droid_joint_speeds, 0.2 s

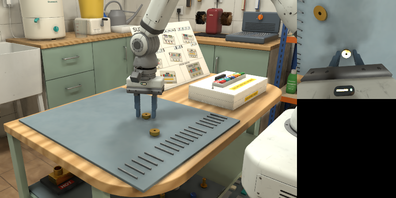R joints -6 37 113 0 30 -112, 543 50 26, 0 0 -100, 88 47 0, 40. Torso joints 506. Base. Camera -10 674 373, 62 -71 -34, -76 -65 -1

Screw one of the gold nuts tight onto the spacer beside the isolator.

[0.00, 0.01, 0.00, 0.00, -0.01, 0.00, 0.63, 0.000, 0.000, 0.000, 0.00]
